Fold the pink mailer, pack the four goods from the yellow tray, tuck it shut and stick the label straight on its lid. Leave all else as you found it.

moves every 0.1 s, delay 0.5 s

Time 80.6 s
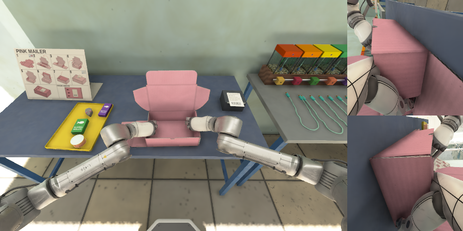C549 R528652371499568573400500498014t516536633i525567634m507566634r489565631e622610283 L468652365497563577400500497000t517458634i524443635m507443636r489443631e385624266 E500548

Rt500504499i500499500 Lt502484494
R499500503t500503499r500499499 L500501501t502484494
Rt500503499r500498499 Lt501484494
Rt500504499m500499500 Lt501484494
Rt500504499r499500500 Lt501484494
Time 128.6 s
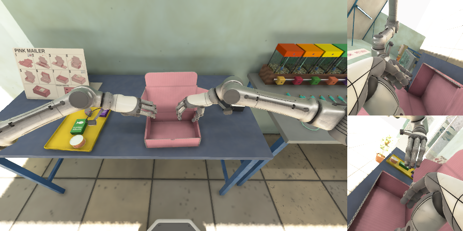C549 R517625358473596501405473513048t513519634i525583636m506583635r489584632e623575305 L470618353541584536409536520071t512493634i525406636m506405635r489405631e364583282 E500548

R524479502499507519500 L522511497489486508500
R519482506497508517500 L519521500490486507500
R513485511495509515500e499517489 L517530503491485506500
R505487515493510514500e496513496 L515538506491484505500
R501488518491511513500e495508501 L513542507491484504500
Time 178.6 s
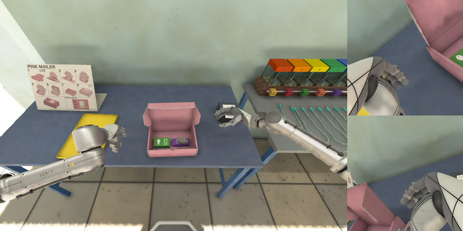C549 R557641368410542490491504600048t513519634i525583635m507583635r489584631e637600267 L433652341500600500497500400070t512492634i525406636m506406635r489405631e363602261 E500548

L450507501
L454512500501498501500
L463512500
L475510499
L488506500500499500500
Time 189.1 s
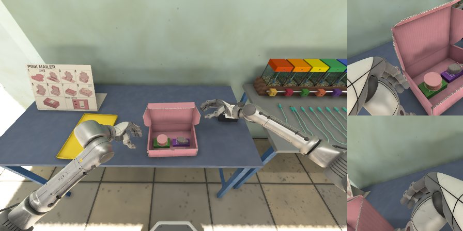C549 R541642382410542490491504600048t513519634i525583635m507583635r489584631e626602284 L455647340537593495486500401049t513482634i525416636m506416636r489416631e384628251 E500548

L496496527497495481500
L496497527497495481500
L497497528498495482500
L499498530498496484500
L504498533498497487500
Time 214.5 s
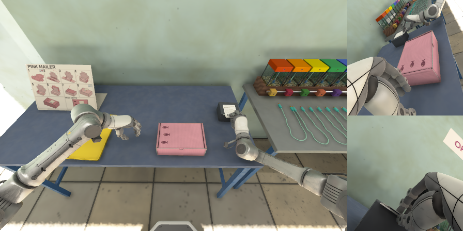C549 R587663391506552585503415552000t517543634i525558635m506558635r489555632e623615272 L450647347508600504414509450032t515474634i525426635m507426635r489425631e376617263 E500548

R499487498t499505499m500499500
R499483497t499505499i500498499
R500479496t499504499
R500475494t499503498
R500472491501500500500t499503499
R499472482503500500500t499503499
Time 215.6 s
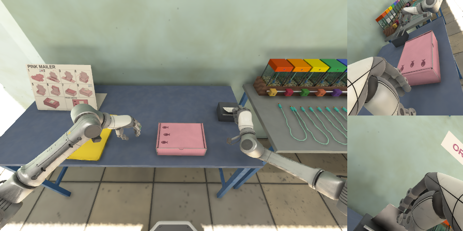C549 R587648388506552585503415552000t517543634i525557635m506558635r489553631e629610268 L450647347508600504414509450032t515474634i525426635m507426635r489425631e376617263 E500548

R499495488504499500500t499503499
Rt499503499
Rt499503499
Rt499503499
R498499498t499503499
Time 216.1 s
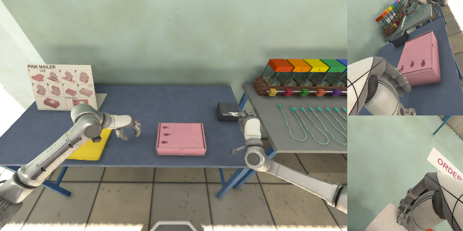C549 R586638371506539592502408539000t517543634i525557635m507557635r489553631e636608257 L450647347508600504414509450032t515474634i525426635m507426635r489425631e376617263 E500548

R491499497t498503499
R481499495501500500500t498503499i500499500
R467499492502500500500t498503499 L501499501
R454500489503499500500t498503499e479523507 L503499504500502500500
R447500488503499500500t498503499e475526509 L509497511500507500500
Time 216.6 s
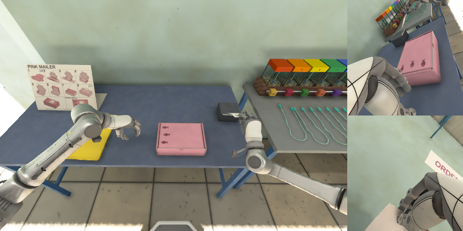C549 R586637369505537593502407537000t517543634i525557635m507557635r489553631e636607255 L450647347508600504414509450032t515474634i525426635m507426635r489425631e376617263 E500548

R445500488503499500500t498503499i499498499e471527509 L515495520500512500500
R444500487503499500500t498503499e468527508 L522495527500516500500
R444500487504498500500t498503499 L529497529500517501500
R445500487504498500500t498503499 L537501526500515502500
R445500487503498500500t498503499 L544505522500512503500
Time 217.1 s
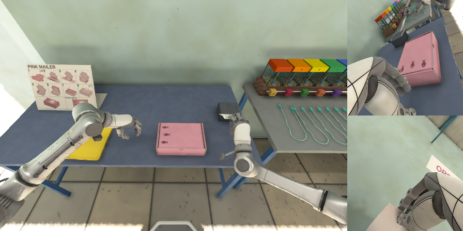C549 R570637365505534594502406534000t517543634i525557635m507557635r489553631e631614256 L451647348507600504413508452032t515474634i525426635m507426635r489425631e377617265 E500548

R446499486503498500500t498503499 L548510518500510503500
R446500486503498500500t498503499 L550512515500509504500
R452504488503499500500t498503499e463515509 L545511513501507503500
R460508491502499500500t498503499 L536508510501506503500
R474511494t498503499 L521505506
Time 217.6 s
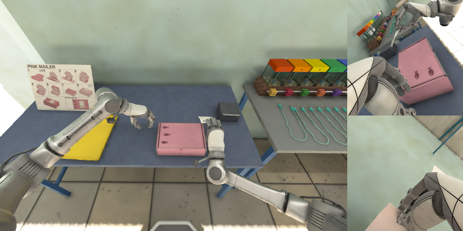C549 R540637358503529596501404529000t517543634i525557635m507557635r489553631e614629259 L466647362506600501403506478032t515474634i525426635m507426635r489425631e387612286 E500548

R487511496t498503499 L510501502
R497506497t498503499
Rt498503499
Rt498503499
R500500500t498503499
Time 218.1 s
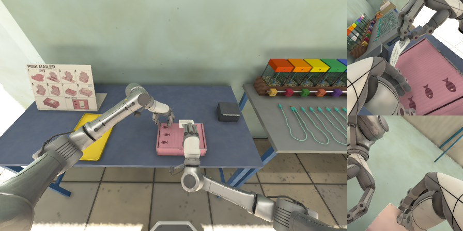C549 R515640353502524597500403524000t517543634i525557635m507557635r489553631e594638262 L488652370500600500400500492032t515474634i525426635m507426635r489425631e407611303 E500548

Rt498503499
Rt497503499
R500503497501500499500t497503499
R501508496500499498500t497503499
R501512496t497503499
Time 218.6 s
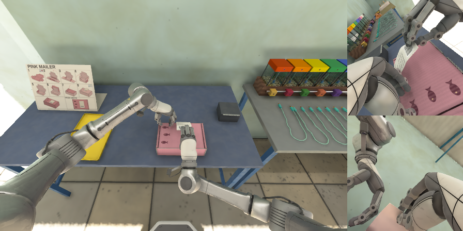C549 R513642352501524597500403524000t517543634i525557635m507557635r489553631e591639262 L489653370500600500400500492032t515474634i525426635m507426635r489425631e409611304 E500548

R501514496t497503499
R500515494t497503499
R499514493t497503499 L501499499
R499513493t497503499 L505500498
R500512493t497503499 L511500497499501500500
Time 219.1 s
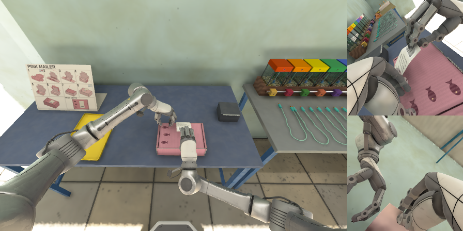C549 R513645352501524597498403524000t517543634i525557635m507557635r489553631e591639262 L489653370500600500400500492032t515474634i525426635m507426635r489425631e409611304 E500548

R501511494t497503499 L521501496
R501509496t497503499 L531502494499500500500
R500505498t497503499 L535503493
R500501498t497503499 L535503493499500500500
Rt497503499 L532503494499500500500
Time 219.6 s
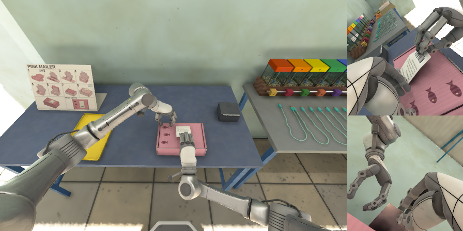C549 R513653349501524597498403524000t517543634i525557635m507557635r489553631e590640260 L491653370500600500400500492032t515474634i525426635m507426635r489425631e410611304 E500548

R500499499t498503499 L527504494499500500500
R500500501t498503499 L516506495
Rt498503499 L506508496
R499500501t498503499 L501510497
R499500501t498503499 L500509498
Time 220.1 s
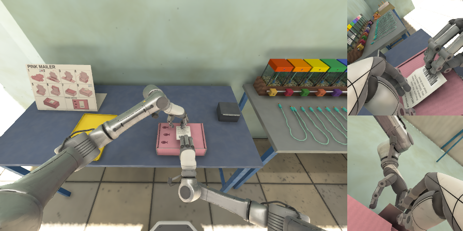C549 R513656348501524597498403524000t517543634i525557635m507557635r489553631e588641259 L507655367500600498400500493032t515474634i525426635m507426635r489425631e420612307 E500548

Rt498503499 L500508498
Rt498504499 L499507498
Rt498504499 Li500498501m499499501
Rt498505499 L498506499
Rt498505499 Li501497501
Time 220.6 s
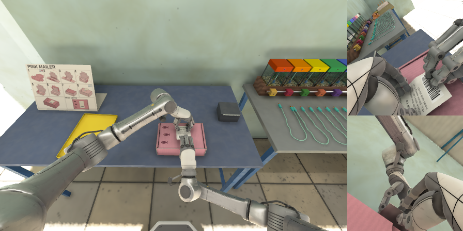C549 R513656348501524597498403524000t517543634i525557635m507557635r489553631e588641259 L513659366500600497400500493032t515474634i525426635m507426635r489425631e426614307 E500548

Rt498505498 Lt500499500m500498501
Rt498504499m500499500
R500499500t499501500i500499500 Li501496501
R500498500t500499500i500501500m500501500 L499507499
R500497500r500501500 Lm500498501
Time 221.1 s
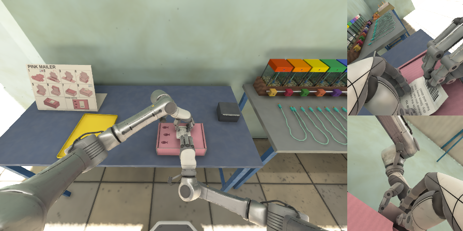C549 R513657349501524597498403524000t517542634i525557635m507557635r489553631e588641260 L513660366501600497400501493031t515474634i524427635m506426635r489425631e427614307 E500548

R500497500t500499500i500501500m500502500r500502500 L499508499t500499501i501495502
Ri500502500m500502500 L499509499
R500497499t500499499i500504500m500503500r500504500
R500497499t499496499i500507500m500507500r500509500 L499510499i500494501m500498501
R501497499t500496498r500509500
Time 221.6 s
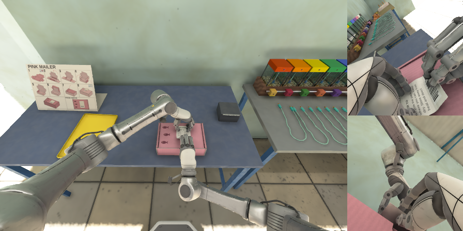C549 R513656349501524597498403524001t517540635i525558635m507557635r489553631e588641260 L513660366501600497400500492031t515474634i525427635m507426635r489425631e427615307 E500548

R501498496r500509501
R501499493m500502500 Lm500497502
R501499491t501503499 Li501493501
R501499489t501506499 Lt500500499
R501499488t501507499
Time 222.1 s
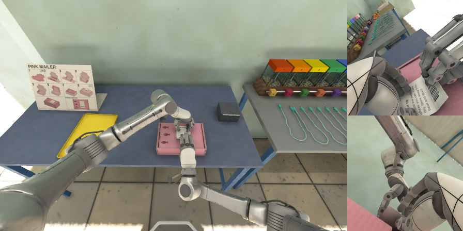C549 R513655349501524597498403524013t516534635i525563635m507563635r489560631e589641261 L513660367500600497400500492031t515473635i525427636m507425635r489425631e427614308 E500548

R500499489t502509498
Rt502510498 Lt500501500i500495501
Rt502510498 Lm499495502
Rt502510498 Lm499494502
Rt502509498 Lt500502501i500497501
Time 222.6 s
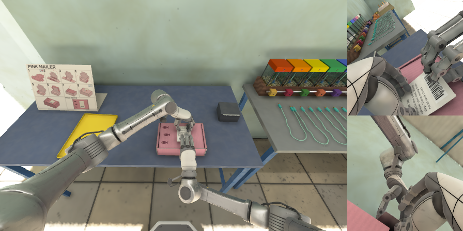C549 R513655347501524597499403524022t515528635i525566635m507566635r489567632e589641259 L514660366501600497400501493031t515473634i525425635m507426635r489425631e427614307 E500548

Rt502508498 Lm500494503
Lt500501501i499500500m500497502
R499499496502500499500t501507498 Lt500496499i499505499m500501500
R499500496505500499500 Lt500494499i499506499
R499500496506499500500 Lt500495499i500505499
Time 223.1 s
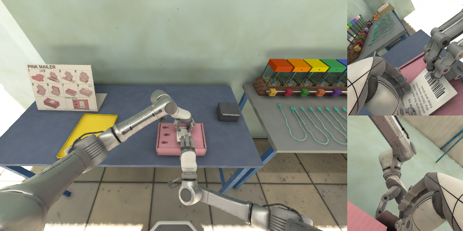C549 R514655345501524597498403524017t516533634i525566635m507566635r489567632e589641258 L514660366501600497400501493032t515472634i525423636m506426635r489425631e427615307 E500548

R499500496505499500500 Lt500495499i500505499
R499500496505500500500 Lt500495499
R499500496505500500500 L497509499
R499500497t501505498
R499500498501500500500
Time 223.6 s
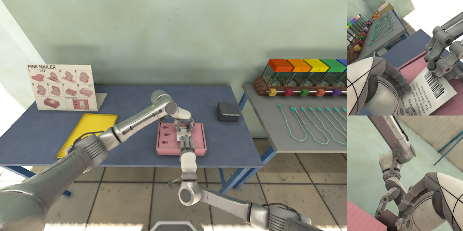C549 R513655345501520598498402520014t516536634i525566635m507566635r489567632e589641258 L514660366501600497400500493031t515472634i525424635m506426634r489425631e427615307 E500548

R499499498
Rt501504499
R499499498501500500500t501503499
R499500497503500500500t500499501
R500501498504500500500t499496501
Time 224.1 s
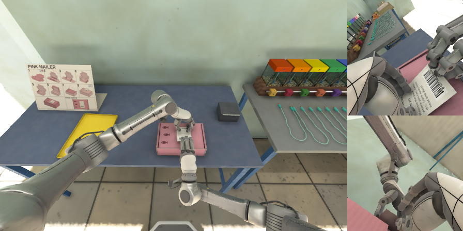C549 R513655344501512599498401513014t516536634i525566635m507566635r489567632e587641260 L514660366500600498400500493028t515471633i524429635m506425634r489425631e427614307 E500548

R500501499505500500500
R500501498505500500500
R500501498505500500500
R500501498505500500500
hold
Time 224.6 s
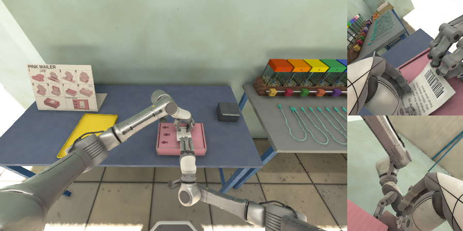C549 R513655344501509600498400509012t517538633i525566635m507566635r489567632e587641260 L514660367500600498400500493028t515471633i524429635m506425634r489425631e427614308 E500548

R499500499501500500500
hold
hold
hold
hold
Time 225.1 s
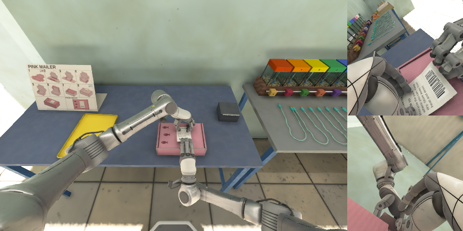C549 R513655343501500600498400500015t516535634i525566635m507566635r489567632e584642262 L514660367500600498400500493028t515471633i524429635m506425634r489425631e427614308 E500548

R501500501
R501501501
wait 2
Rt500499501
hold
R500500500501500500500
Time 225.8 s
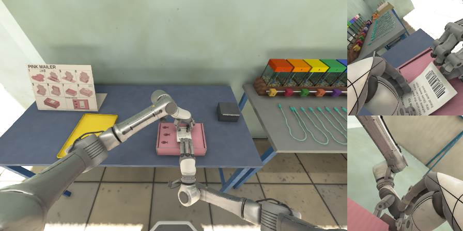C549 R513655343501500600498400500015t516535634i525566635m507566635r489567632e584642262 L514660367500600498400500493028t515471633i524429635m506425634r489425631e427614308 E500548

R500500499504500500500
R500501498505500500500
R500501498505500500500
R499501498506500500500
R500501498506500500500
R500501498504499500500
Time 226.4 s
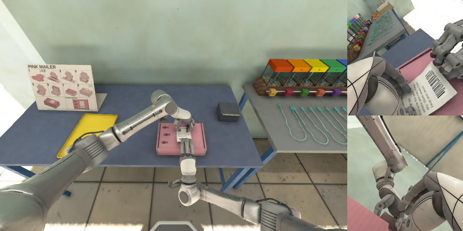C549 R513655343501499600498400499015t516535635i525566635m507566635r489567632e584642262 L514660367500600498400500493028t515471633i524429635m506425634r489425631e427614308 E500548

Rt500498500
hold
hold
R500501499502501500500t500497500
R500501498505500500500
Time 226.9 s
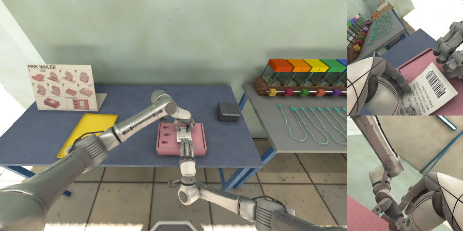C549 R513655342500488599498401488014t516536634i525566635m507566635r489567632e581642264 L514660367500600498400500493028t515471633i524429635m506425634r489425631e427614308 E500548

R500501498506500500500
R500502499506500500500t499496501
R499502499505500500500
R499501499505500500500t499495501
Rt499494501
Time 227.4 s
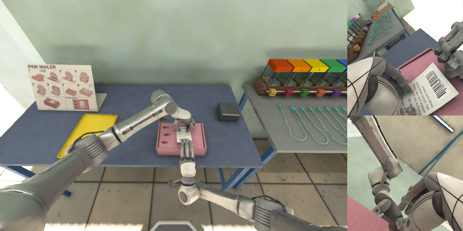C549 R513655341500486599498401486013t516537634i525566635m507566635r489567632e580642265 L514660367500600498400500493028t515471633i524429635m506425634r489425631e427614308 E500548

hold
hold
R500501500503500500500t499494501
R500501499505500500500
R500502499505500500500
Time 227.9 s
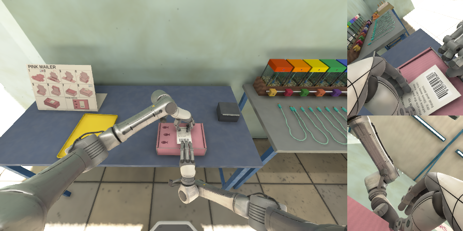C549 R513656340500476597498403476014t516536634i525566635m507566635r489567632e576642267 L514660367500600498400500493028t515471633i524429635m506425634r489425631e427614308 E500548

R500502499505500500500
R500501499506500500500
R500501499506500500500t499495501
hold
Rt499496501
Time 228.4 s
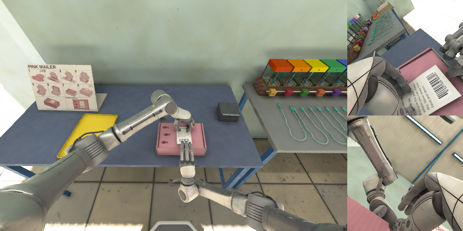C549 R513656339500472596498404472015t516535634i525566635m507566635r489567632e574642268 L514660367500600498400500493028t515471633i524429635m506425634r489425631e427614308 E500548

hold
hold
L498508498
Rt499497501 L499508496
L499507492
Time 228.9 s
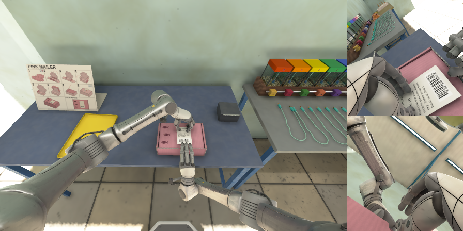C549 R513656338500464593498407464016t516534634i525566635m507566635r489567632e570642270 L514660367500600498400500493028t515471633i524429635m506425634r489425631e427614308 E500548

L499506486
L498506480t500498500i500499500
Rt499496500 L498506476t499501501i500498501
L499506475t499503501
L499505476t499504501i501498501m501498502
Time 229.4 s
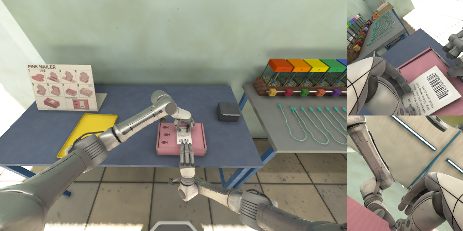C549 R513656338500464593498407464015t516534635i525566635m507566635r489567632e570642269 L514660366500600498400500493026t515470633i524429634m506426634r489425631e427615307 E500548

L498503478i501498501
L496498480t499503500i501497500m500497501
L490487487499500500500t499506500i500495500m500494501r500497500
R500498500t499494500i500502500m500502500r500502500 L481477495t498511501i500489501m500489501r500491500
R502495496t498490500i500506500m500505500r500505500 L466476500t498515500i500487500m500487500r500487500
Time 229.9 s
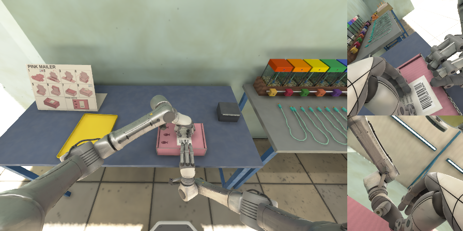C549 R513656338500464593498407464015t516535634i525566635m507566635r489567632e570642269 L514660356500600498400500492023t516468633i524429635m506428634r489425631e423619302 E500548

R505492492498500500500t498486499i500509500m500508500r500509500 L453482502t498512500i500489500m500490500
R514488489493501500500t498484499i500511500m500510500r500511500 L445486503
R523484488488501500500t499492499i500509500m500509500r500509500 L444487503
R533484489485500501500t500499500m500506500 L445487503e464487488
R538485492482500501500 L445487503e466486488
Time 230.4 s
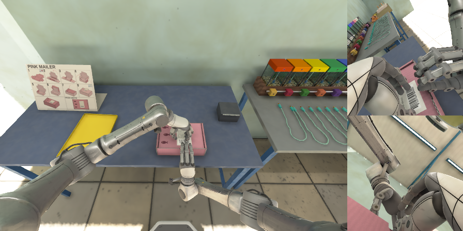C549 R513656338500464593498407464018t516533634i525567635m507567635r489568632e570642269 L508654350500600498400500492041t514477634i525420636m506419636r489419631e416620299 E500548

R540485495481500501500t500503501 L446488504e467484488
R540485496481500501500 L449489504e470484489
R538485496482500501500 L463491503
R536486496483500501500 L479495501
R528489497487500500500 L492498500
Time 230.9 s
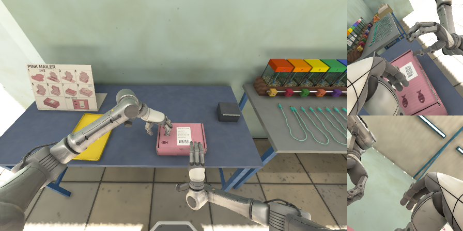C549 R525650334501484599498401484044t513519633i525580635m507580635r489580632e590640261 L479647351501600498400501492059t512487634i525412635m506412635r489411631e396614293 E500548

R518493498492500500500
R509497498496501500500
hold
hold
hold
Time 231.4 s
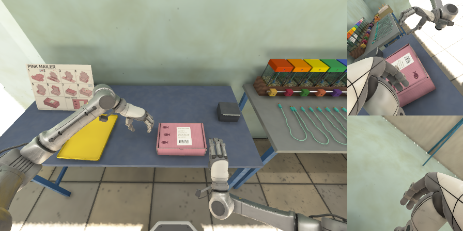C549 R544643332501519598500402519043t514521634i525580635m507580635r489580632e617629249 L460643353501600497400500492059t512487634i525412635m506412635r489411631e383607288 E500548

hold
hold
hold
R500499499
hold
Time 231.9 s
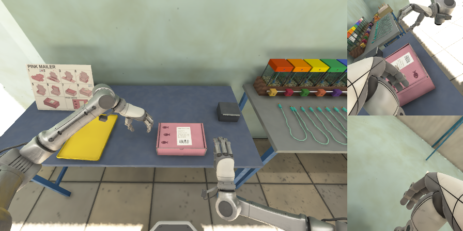C549 R547643332501524597500403524043t514521634i525580635m507580635r489580632e622625246 L460643353500600497400500492059t512487634i525412635m506412635r489411631e382607288 E500548

hold
hold
hold
hold
hold
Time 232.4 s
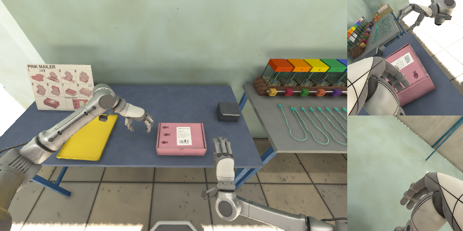C549 R547643332501524597500403524043t514521634i525580635m507580635r489580632e622625246 L460643353500600497400500492059t512487634i525412635m506412635r489411631e382607288 E500548

hold
hold
hold
hold
hold
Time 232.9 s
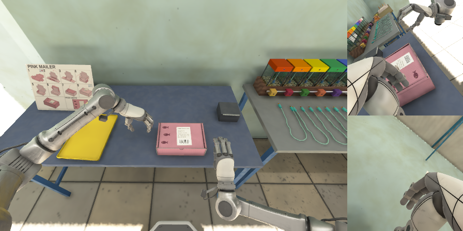C549 R547643332501524597500403524043t514521634i525580635m507580635r489580632e622625246 L460643353500600497400500492059t512487634i525412635m506412635r489411631e382607288 E500548

done
